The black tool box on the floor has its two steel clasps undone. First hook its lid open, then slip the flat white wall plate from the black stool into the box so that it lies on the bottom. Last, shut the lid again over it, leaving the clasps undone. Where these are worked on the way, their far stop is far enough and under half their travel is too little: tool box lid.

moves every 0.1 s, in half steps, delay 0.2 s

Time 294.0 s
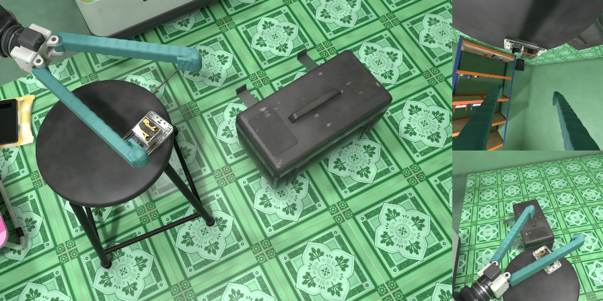C567 R468686350591507459541500591190e377552417

hold
R500494500
R500482500e500482500
R500466500e499466498
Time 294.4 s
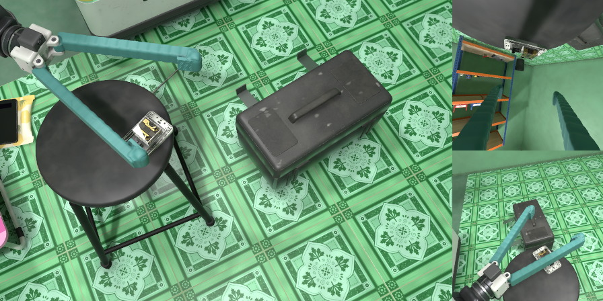C567 R468686350591507459541500591190e377552417

R500452500e500452500
R501446502e502444506
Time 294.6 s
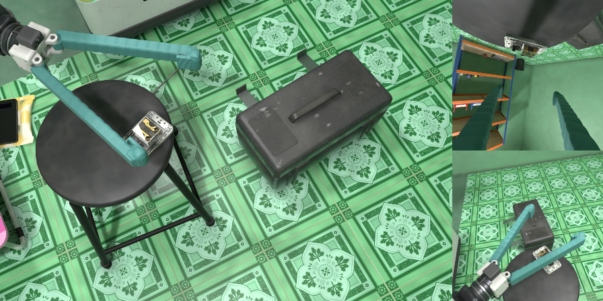C567 R468682350591507459541500591190e377549417

R501446502e502446506
R500450500e501450504
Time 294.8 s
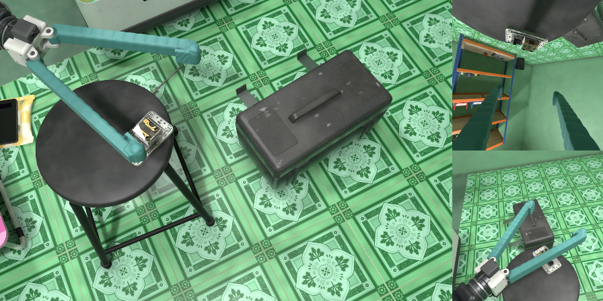C567 R468677350591507459541500591190e377543417

R500458500e500458500
R500460500e499462498
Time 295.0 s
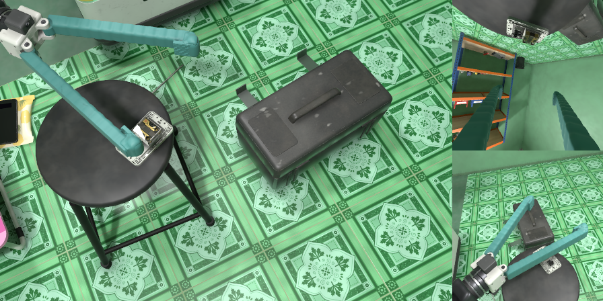C567 R468671350591507459541500591190e377538418

R500464500e499464496
R500472500e498472492
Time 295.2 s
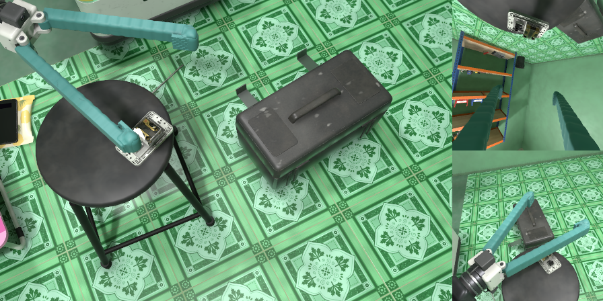C567 R468667350591507459541500591190e377533418

hold
hold
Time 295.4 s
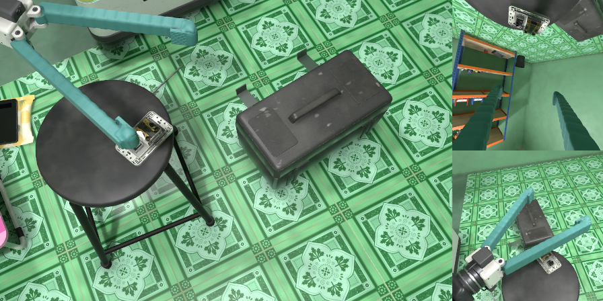C567 R468664350591507459541500591190e377530417

hold
hold
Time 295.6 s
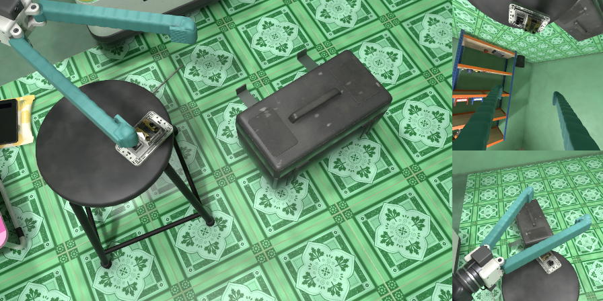C567 R468664350591507459541500591190e377530417

hold
R501500502501500502460
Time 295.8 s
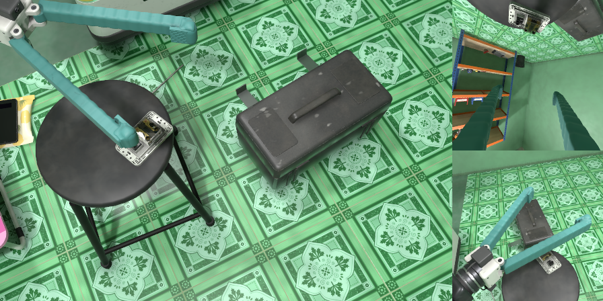C567 R468664350591507459541500591190e377530417

R505508509504496507460
R512520517509494514460
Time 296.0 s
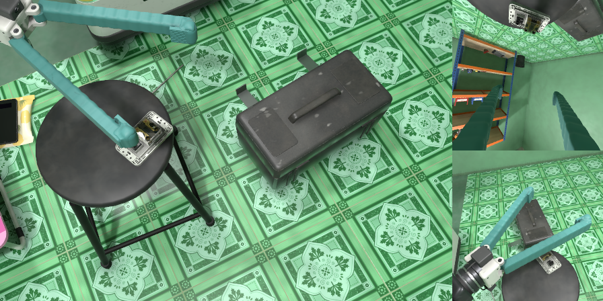C567 R468664350591507459541500591190e377530417

R518534524514490523500
R521542531516488529460
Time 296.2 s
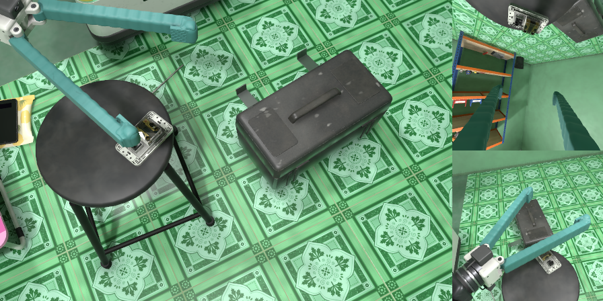C567 R469666352591512461539499592188e378527419

R522544535516488535460
R522548535514488537460
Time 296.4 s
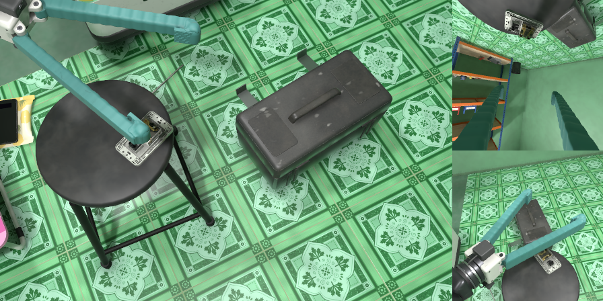C567 R471670355591522466536498593172e381522421

R522544535512488538460
R521546533512490538460
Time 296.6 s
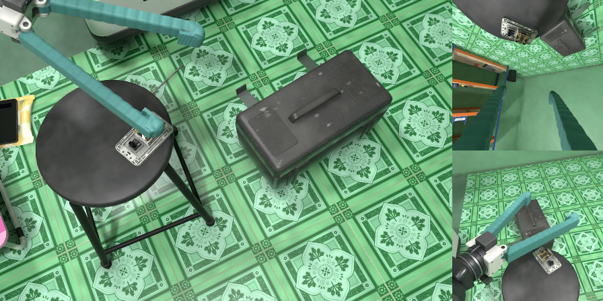C567 R474675359589534471532497595154e385516425

R519546534511490541460
R522546535509490541460
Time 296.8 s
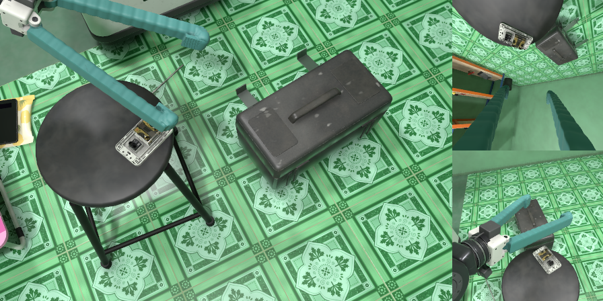C567 R476680362585546475529497596136e391510429

R521544533507490542460
R521546533505492541460
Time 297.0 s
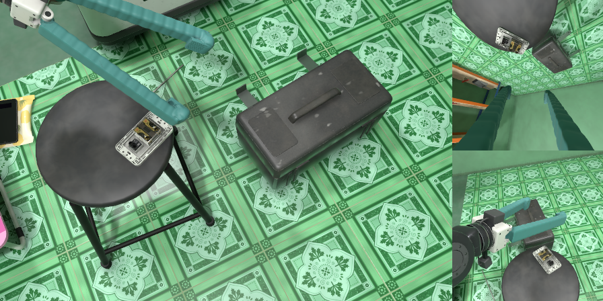C567 R478685366579558480526498597118e398505434

R520546536503492541500
R520548536503492541500
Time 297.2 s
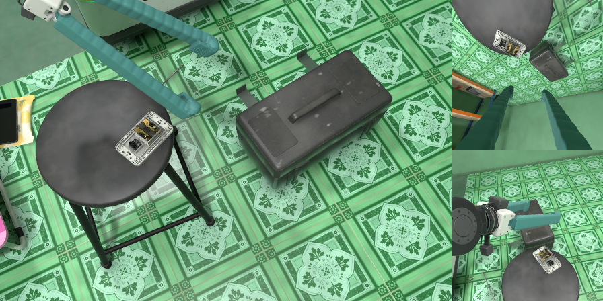C567 R480690369571568484523500597100e406500438

R522546535500492540500
R522548535498492540500
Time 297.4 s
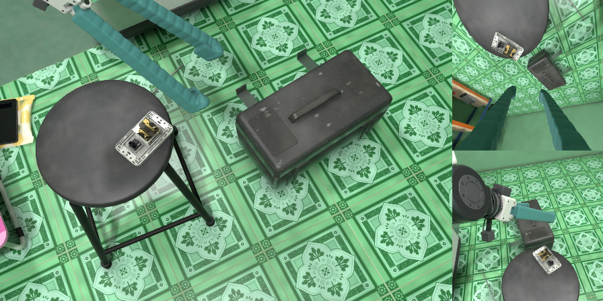C567 R482695373562577486520502598082e414497441

R523548537496492539500
R523550537494492540500
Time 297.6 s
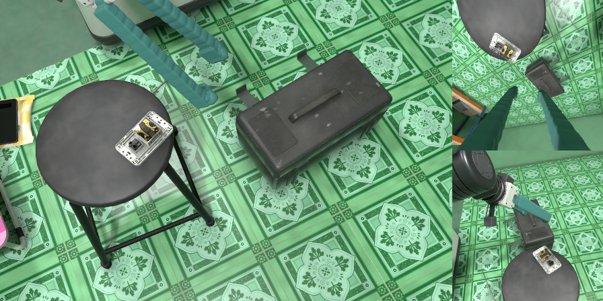C567 R484700376552585487516505599078e423494445

R523550537492492539500
R523548537489490537500
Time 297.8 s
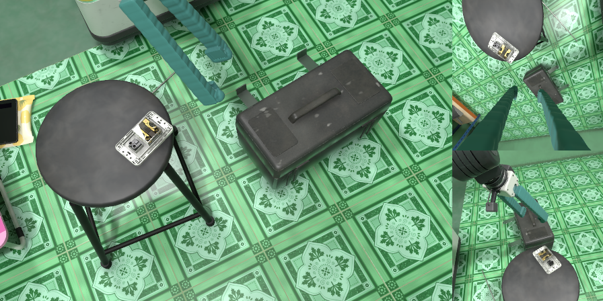C567 R487705380540591487513509599078e433493448

R523550539486490536500
R523552539486490534500
